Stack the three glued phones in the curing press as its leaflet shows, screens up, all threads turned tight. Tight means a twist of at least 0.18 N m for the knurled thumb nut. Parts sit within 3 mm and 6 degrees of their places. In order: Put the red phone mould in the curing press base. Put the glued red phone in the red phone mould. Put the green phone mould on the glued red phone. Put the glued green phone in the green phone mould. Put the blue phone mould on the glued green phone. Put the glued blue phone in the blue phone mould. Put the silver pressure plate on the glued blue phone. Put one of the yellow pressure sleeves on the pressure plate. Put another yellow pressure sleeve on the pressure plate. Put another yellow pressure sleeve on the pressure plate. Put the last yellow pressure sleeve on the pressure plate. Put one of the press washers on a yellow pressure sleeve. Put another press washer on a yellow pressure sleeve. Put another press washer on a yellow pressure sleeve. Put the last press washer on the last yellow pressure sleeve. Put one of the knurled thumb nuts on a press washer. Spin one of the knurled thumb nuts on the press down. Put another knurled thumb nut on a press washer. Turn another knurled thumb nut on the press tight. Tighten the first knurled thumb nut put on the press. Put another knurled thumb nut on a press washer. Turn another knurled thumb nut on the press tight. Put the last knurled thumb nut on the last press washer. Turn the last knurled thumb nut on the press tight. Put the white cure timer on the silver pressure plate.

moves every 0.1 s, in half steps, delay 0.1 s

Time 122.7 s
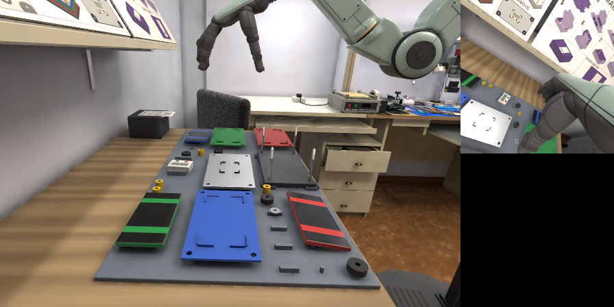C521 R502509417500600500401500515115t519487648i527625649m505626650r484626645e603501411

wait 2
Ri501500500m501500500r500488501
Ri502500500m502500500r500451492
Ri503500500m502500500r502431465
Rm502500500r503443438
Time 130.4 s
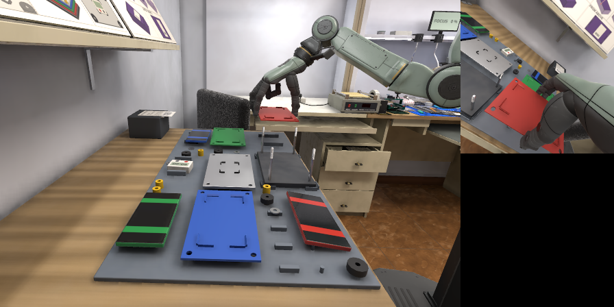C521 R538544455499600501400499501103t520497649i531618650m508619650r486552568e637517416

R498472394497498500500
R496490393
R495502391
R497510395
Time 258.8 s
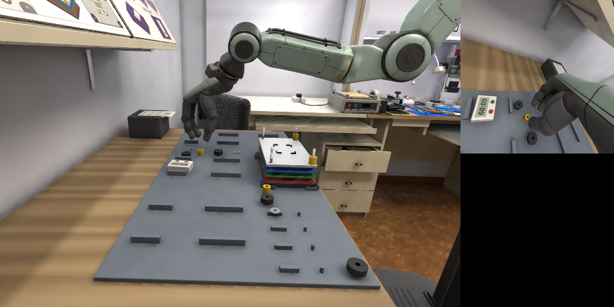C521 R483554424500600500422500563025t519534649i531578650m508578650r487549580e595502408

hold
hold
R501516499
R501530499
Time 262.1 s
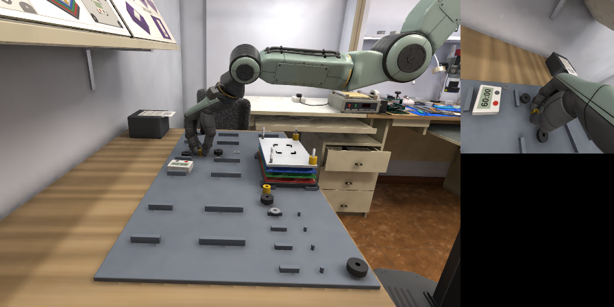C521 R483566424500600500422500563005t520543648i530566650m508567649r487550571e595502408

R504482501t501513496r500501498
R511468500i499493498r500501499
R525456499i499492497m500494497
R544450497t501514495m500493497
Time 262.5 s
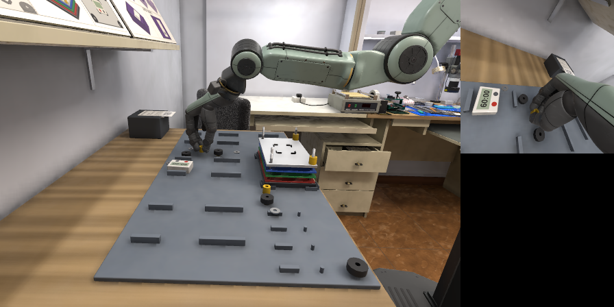C521 R484562424500600500422500563005t520544649i531567650m508568650r487551568e597503408

R559446498501500501500i498492497
R573448498
R588452497501500501500
R593458497
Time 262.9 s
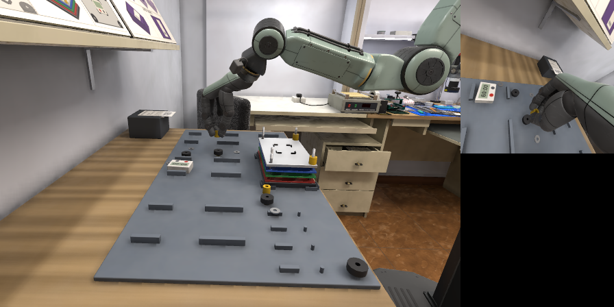C521 R497550424498600501422498563004t520544648i531566650m508568650r487551568e609510408

R593466497500500500500
R585474497500500500500
R571484498
R555494500
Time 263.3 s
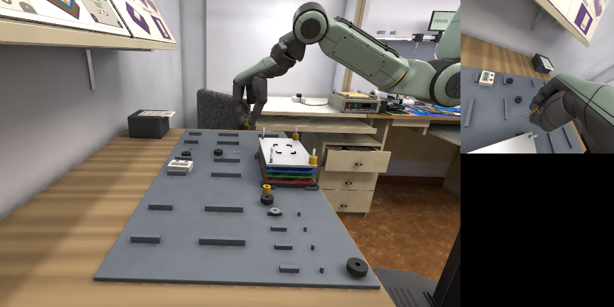C521 R517542423496600501422496563004t520544648i531566650m508568650r487551568e626516408

R538504500500500500500
R523508499
hold
hold
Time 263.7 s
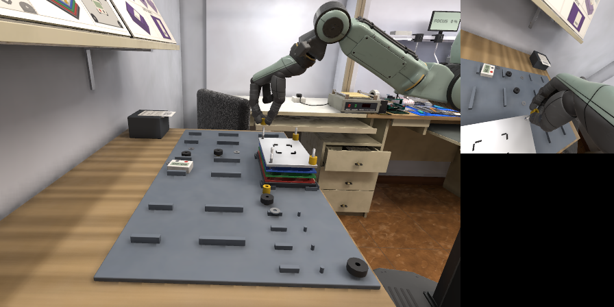C521 R526542423495600501422496563004t520544648i531566650m508568650r487551568e635517408

hold
hold
R499502499501500499500
R497506500
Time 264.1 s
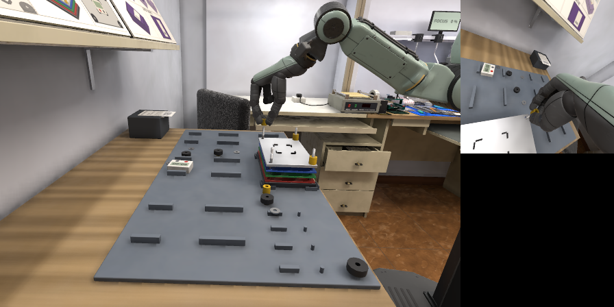C521 R526542423496600501422496563004t520544648i531566650m508568650r487551568e635517408

R497510500
R500510500
R500510500
R500510500
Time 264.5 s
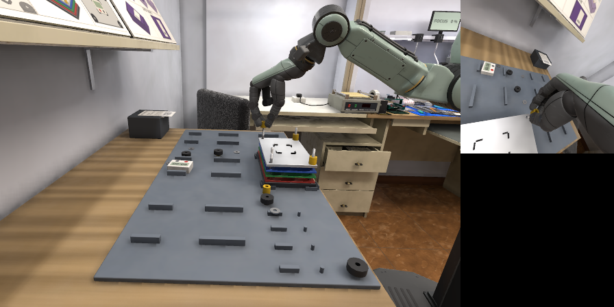C521 R525544423497600502422496562004t520544648i531566650m508568650r487551568e635517408

R500510500
R500510500
R500510500
R500510500
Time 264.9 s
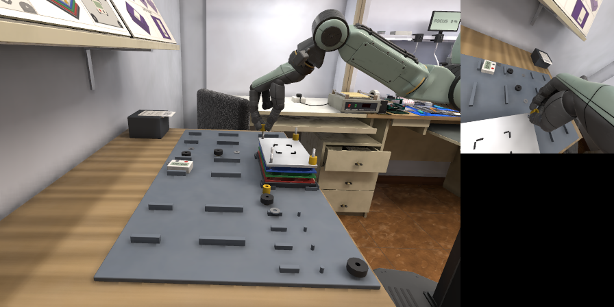C521 R525546423497600502422496563004t520544648i531566650m508568650r487551568e635517408

R500510500
R500510500
R500510500
R500510500
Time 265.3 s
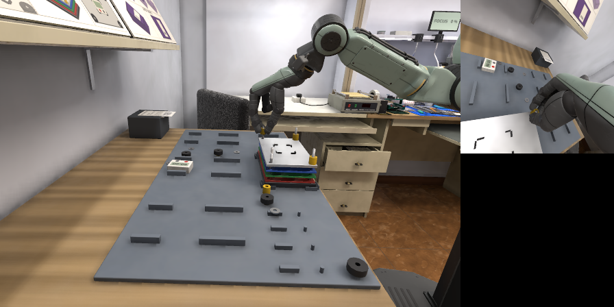C521 R525548423496600502422496562004t520544648i531566650m508568650r487551568e636518408

R500510500
R500510500
R500510500
R500508500
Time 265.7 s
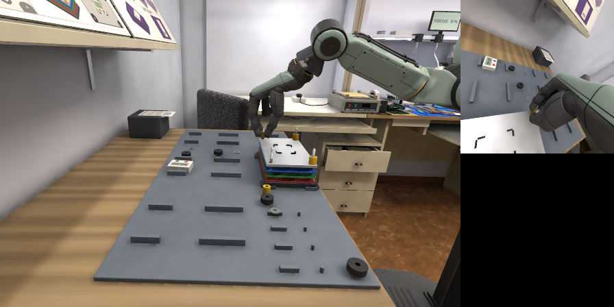C521 R525551423497600502422496562004t520544648i531566650m508568650r487551568e637518408

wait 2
Rt500511497i499494498m499494498
Rt500504499i499498499m500498499
Rt500499500i500501500m500501500
hold
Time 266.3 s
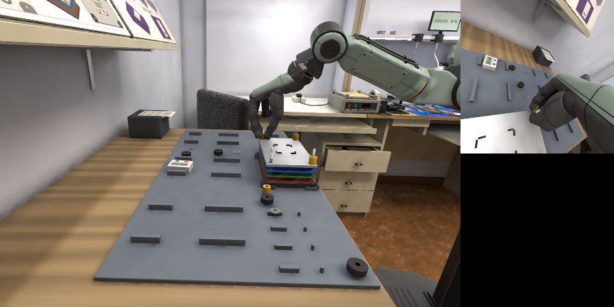C521 R525552423496600502422496562006t520543649i531567650m508568650r487551568e637518408

Rt500499500i500501500m500501500
Rm500501500
Rt500497500i500503500m500503500
Rt500493500i500508500m500507500r500499503
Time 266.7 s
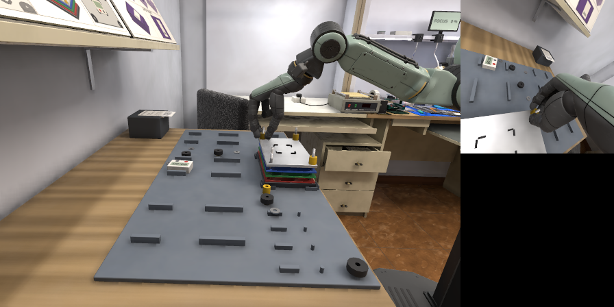C521 R525552423496600502422496563008t520542649i531568650m508569650r487551568e637518408

Rt500491500i500510500m500508500r500499506
Rt500491500i500506500m500505500r500499506
Rt500493500m500501500r500499507
Ri500499500r500499506
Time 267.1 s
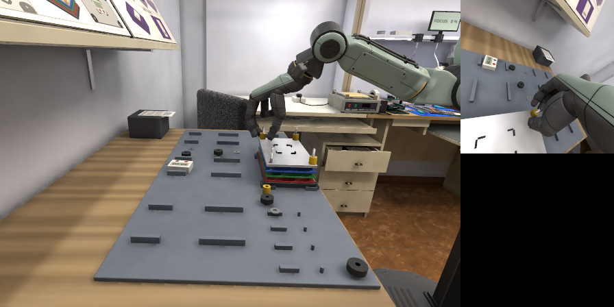C521 R525552423497600502422496563025t520533648i531577650m508577650r487550574e637518408

Rr500499504
Rr500499502
Rt499500501
hold
Rt499501501
R500500500
R500486500t500501500
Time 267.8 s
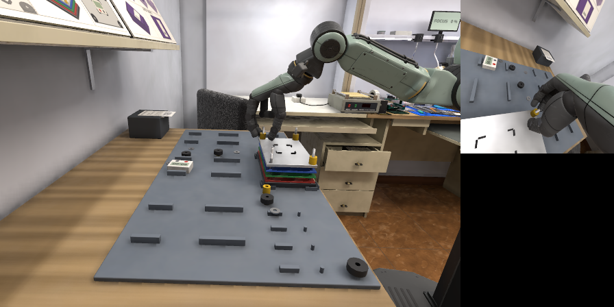C521 R525552423497600502422496563026t519532649i531576650m508577650r487548579e637518408

R500472500t500501500
R500476500t500502500
Rt500503500
hold
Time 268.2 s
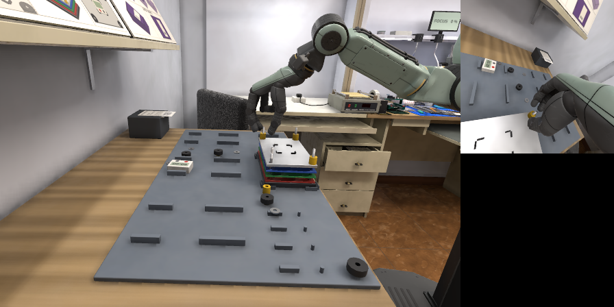C521 R526548423496600502422496563025t519533649i531576650m508577650r487548579e636518408

hold
hold
Rt500496500i499506501m500497498
Rt499482502i497521503m499484485
Rt500466502i496536502m499478465
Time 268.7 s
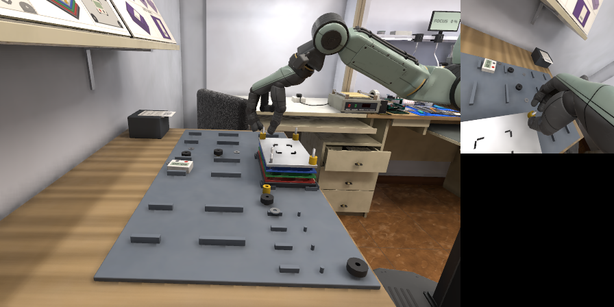C521 R526548423497600502422496563026t519533649i530581651m508574648r487548579e636518408

Rt500461499i493537498m499481452
Rt501470496i493526495m501492463
Ri493512496m501498481
Rm501499493
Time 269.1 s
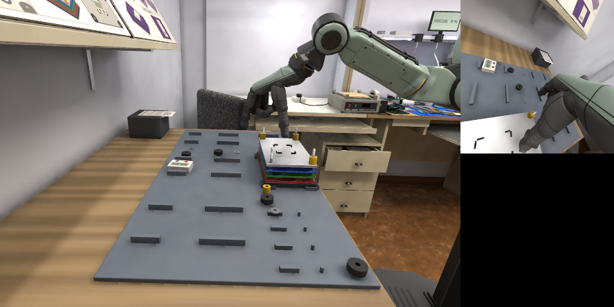C521 R526548423496600502422496563074t519493649i524621650m507552599r487548579e636518408

Rm500501495
hold
R498498496m500501498
R498494490501498499500
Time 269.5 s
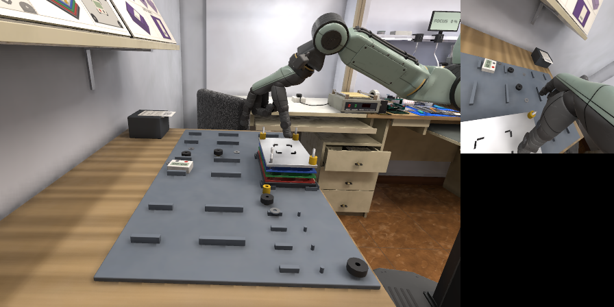C521 R526548423497600502422496563083t520487647i519625648m508552590r487548579e636518408

R498492484501494499500
R498492479503492497500
R498492473503490497500
R498490468504488496500t500505501i500494501
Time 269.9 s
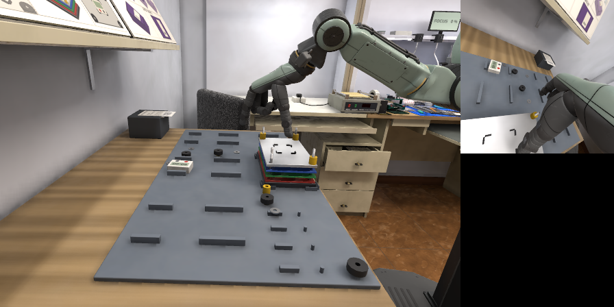C521 R525546419498600504419496559083t520487647i519625648m508552590r487548579e635517407

R497490462504488496500t500509501i500491501
R497490459504486496500t500511501i500489501
R497490456505484494500t500511500i500490500
R496490455505486494500t500510500i500490500
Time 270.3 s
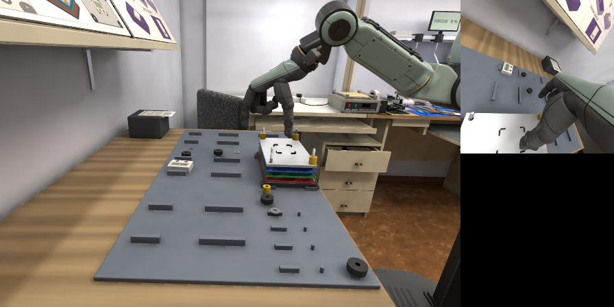C521 R525544410501600507413497550066t520498649i520613650m508552590r487548579e633517406

R496490455505486494500t500510500i500490500
R496492455507484496500t500511500i500490500
R496492455506484497500t500511500i500490500
R497494453506484497500t500510500i500489500
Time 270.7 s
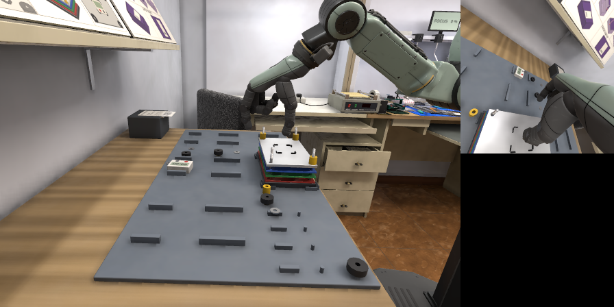C521 R524542402503599512409498541049t520509649i520602650m508552590r487548579e630516404

R497496453507484496500t500510500i500489500
R497496453507484496500t500509500i500489500
R496498455506486497500t500509500i501489500
R497500456506486497500t500510500i500496500
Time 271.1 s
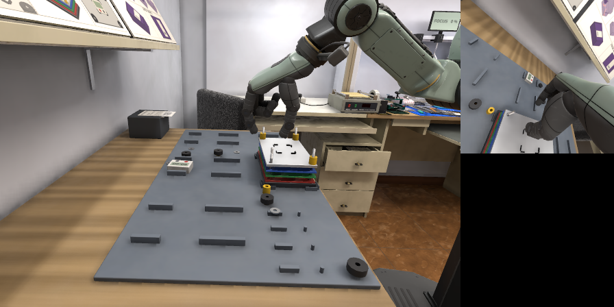C521 R523541390504598519404499528027t520523649i520586650m508552590r487548579e628516401

R499502455506484497500t500508500i500496500
R497506453506484497500t500503500i500497500
R497510456507486498500i500499500
R497514459507486498500t500505499i501494499m500500499r500500499
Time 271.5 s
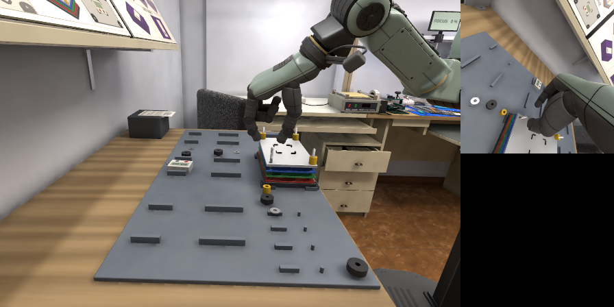C521 R523541382504597524402500518017t520531649i520581650m508552590r487548579e626515398

R498518468504488498500t500501500i499500500m500501500r500500501
R499524475504490498500t500505499i500495499m500500499r500500499
R499528480t500499500i500501500m500500501r500500501
R498532487500496500500t500503500i500497500m499500500r500501500
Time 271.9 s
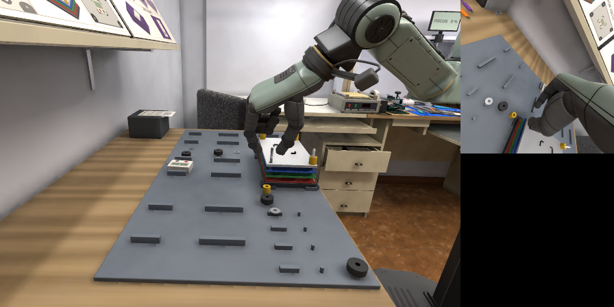C521 R522546374503596529400500508012t520535648i521578649m508552589r487548579e625515396

R498530493500496500500t500498501i500502501m500500501r500500501
R503526497
R501522499
R500518500
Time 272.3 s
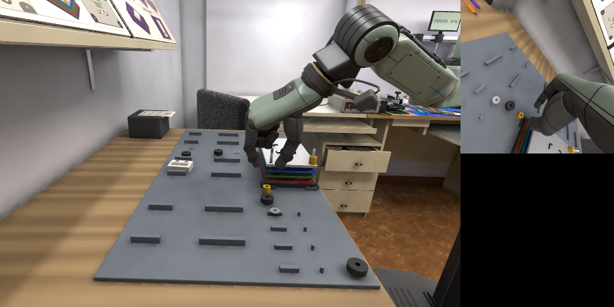C521 R522552372502596529400501507013t520533649i521579650m508552590r487548580e626515396

hold
R500502500
R500500500
hold
R500502500
R500514500
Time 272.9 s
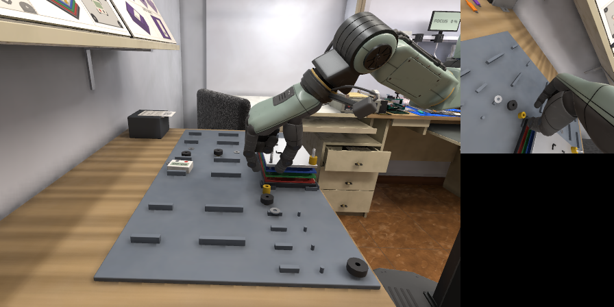C521 R522554372502596529400500507014t520533649i521579650m508552590r487548580e627515396

R503528500
R503532500
R500530500
R500528500
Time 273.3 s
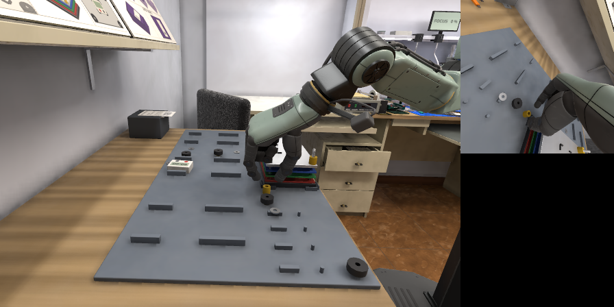C521 R523560372502596529400500507014t520533649i521579650m508552590r487548580e628515396

R501526501
R500520500
R500514500
R500506500
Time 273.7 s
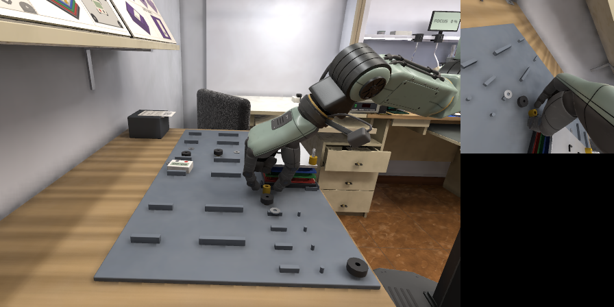C521 R522565372502596529400500507014t520533649i521579650m508552590r487548580e628515397

hold
Rt500503500i500498500
Rt500507500i500495500
Ri500494500
Rt500506500i501494500
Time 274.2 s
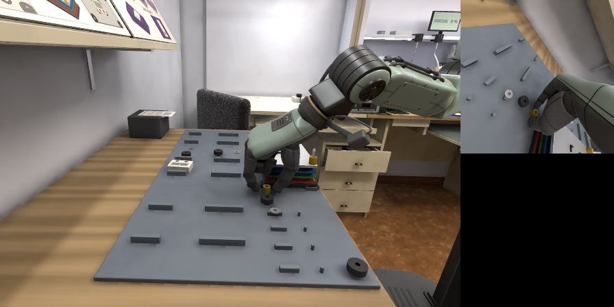C521 R522565372502596529400500507010t520536649i521578650m508552590r487548580e628515397

Rt500506500i501493500
Rt500505500i501493500
Rt499501499i500496499
Rt500505498i501493498m500500499r500500499
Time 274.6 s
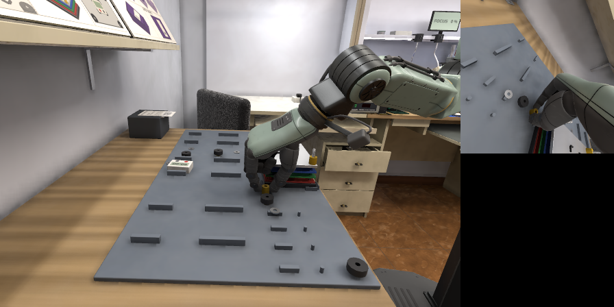C521 R522565372502596529400500507002t520542650i521573652m508552590r487548580e628515397

Rt501509497i502490497m500500496r500500497
Rt501512496i502488496r500500496
Rm500500496r500500496
Rt501509498m500500496r500500496
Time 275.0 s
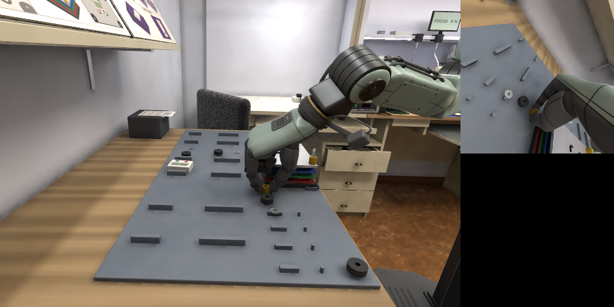C521 R522565372502596529400500507000t520543649i521572651m508552587r487548577e628515397

Rt500505499i501492498m500500496r500500497
Rt500507498i501491497m500500496r500500497
Rt500507498i501493498m500500496r500501497
Rt501506498
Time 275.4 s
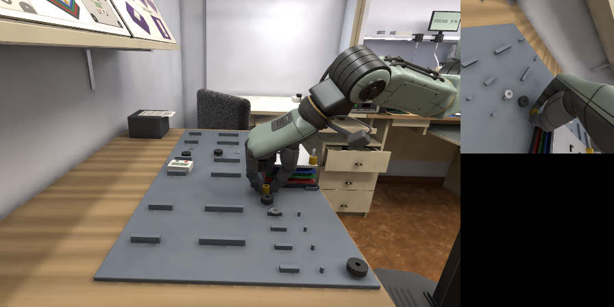C521 R522565372502596529400500507001t520543649i521572651m508553582r487548573e628515397

Rr500502499
hold
Rm500500501
Rr500500501
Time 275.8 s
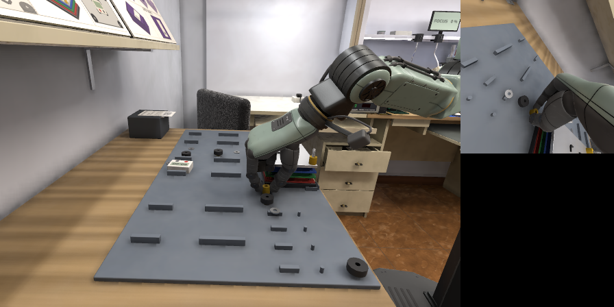C521 R522565372502596529400500507001t520542649i521572651m508553580r487551571e628515397

hold
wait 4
R500490500
R500476500
R500458500
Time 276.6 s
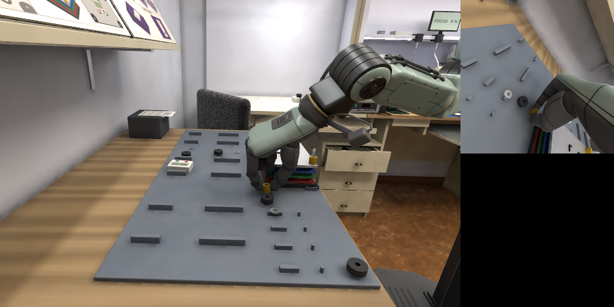C521 R522564372502596529400500507001t520542649i521572651m508553580r487550572e628515397

R501448501
R500436503
R502428504t501507498
R502432510501500501500
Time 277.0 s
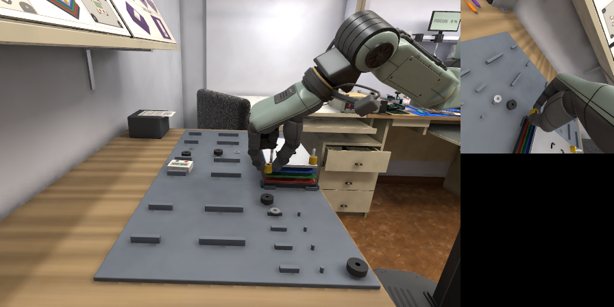C521 R523551373502596529400500507001t520542649i521572651m508553580r487550572e627515396

R503446517i501492498r500500499
R509466525501500501500t501508498i502491498m500501499r500500498
R510482531500498503500t500507498i501492498m500501498
R509498528t500506499i501493498
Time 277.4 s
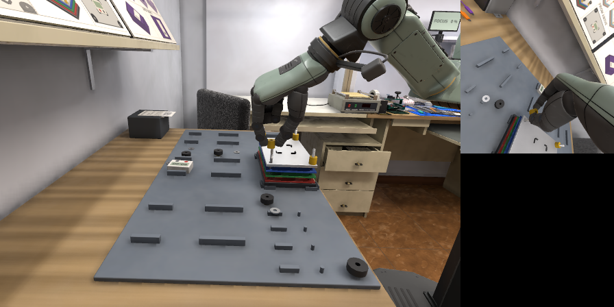C521 R524541376500596530400499506001t520543649i521572651m508553580r487550571e627515397

R508508521501500501500m500500501r500500501
R503508511i501494498
R502502504
Rt501506498r500500501
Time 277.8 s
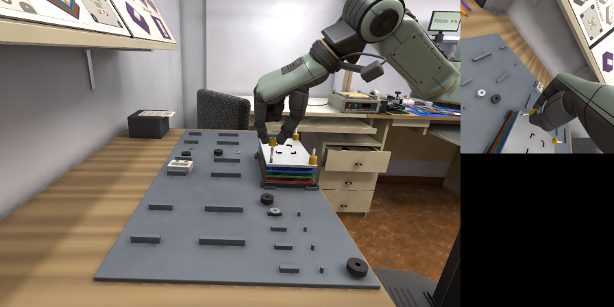C521 R525542381499595530400497506002t520542649i521572651m508553580r487550571e630516399

R500500500
hold
R500502500
R500506500499500501500
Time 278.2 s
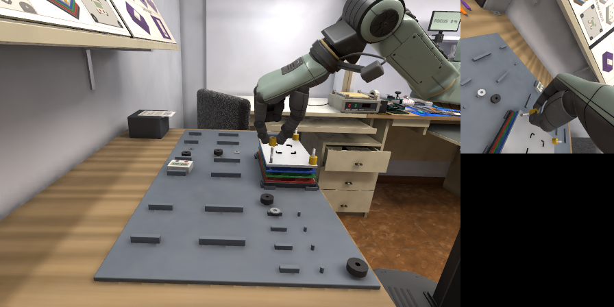C521 R525542381499595530400497506002t520542649i521572651m508553580r487550571e630516399

R500508500
R500510500
R500510500
R500510500
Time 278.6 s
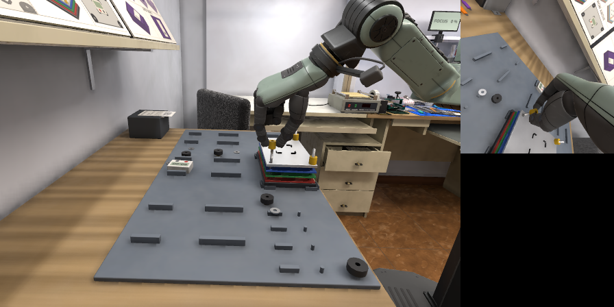C521 R525544381498596529400497506002t520542649i521572651m508553580r487550571e631516399

R500510500
R500510500
R500510500
R500510500
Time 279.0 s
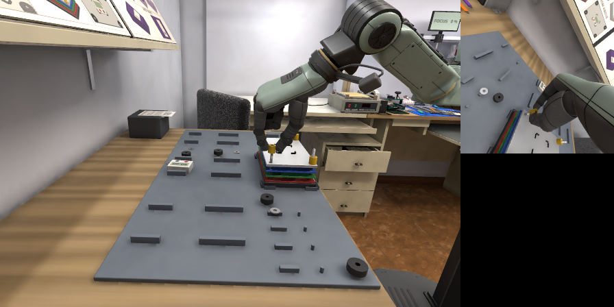C521 R525546381498596529400497506002t520542649i521572651m508553580r487550571e632516400

R500510500
R500510500
R500510500
R500510500
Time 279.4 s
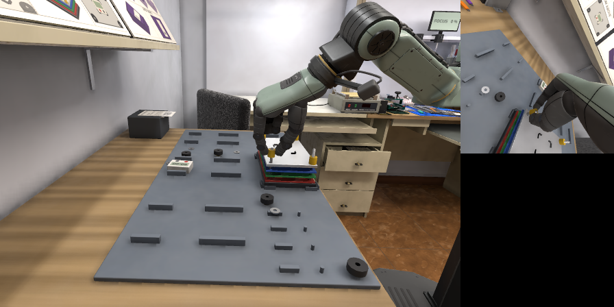C521 R525548381498596529400497506002t520542649i521572651m508553580r487550571e632517400

R500510500
R500510500
R500500500t501507498i501493498
Rt501508498r500500499
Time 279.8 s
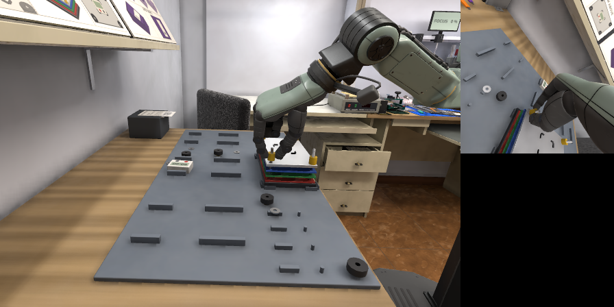C521 R525550381498596529400497506002t520542649i521572650m508553580r487550571e633517400

Rm500500499
hold
hold
hold
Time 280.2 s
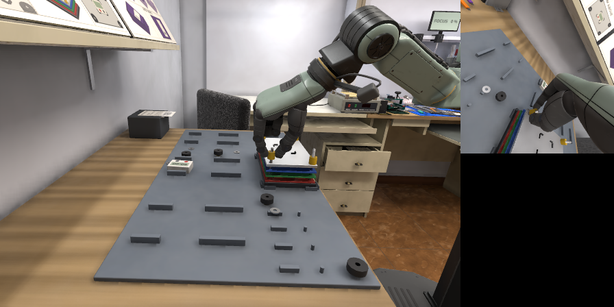C521 R525549381498596529400497506001t520542649i521572650m508554579r487550571e632517400

R499500501t501506499i501494499
R497500500m500500501
R499502499r500500501
R501502496t501507498
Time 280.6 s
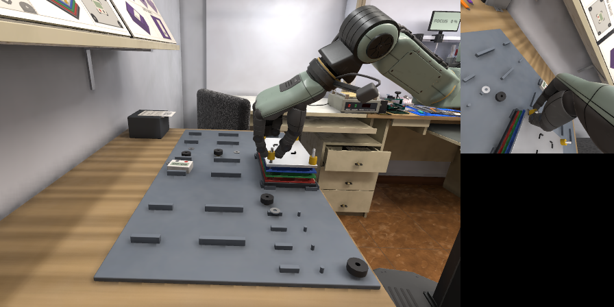C521 R525549381498596529400497506002t520542649i522571651m508553579r487550571e632517400

R504502498
R504500501
R502500504
R499500507
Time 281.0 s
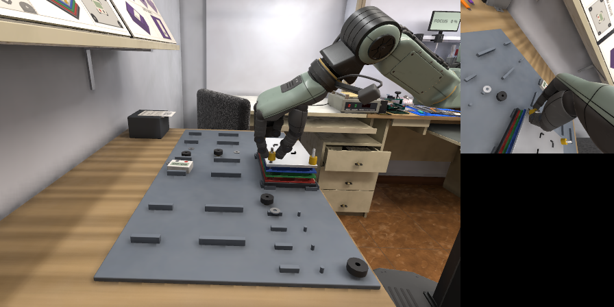C521 R525550381498596529400496506001t520542649i521572651m508553580r487550571e633517400

R497502503
R499500499
Rt500507498i501493498
Rt500506498i500494498
